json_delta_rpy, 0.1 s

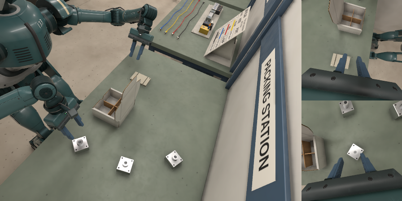R 485 -199 101, 35 4 -94, 10 -100 0, 52. L 485 252 164, 1 -49 -87, -100 -1 0, 30. Base. Camera 803 -440 747, -16 62 -76, 89 43 16

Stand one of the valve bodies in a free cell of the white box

{"right": {"position": {"x": -0.1, "y": -3.7, "z": 0.2}, "rotation": {"roll": 0.2, "pitch": -0.1, "yaw": 0.1}}}
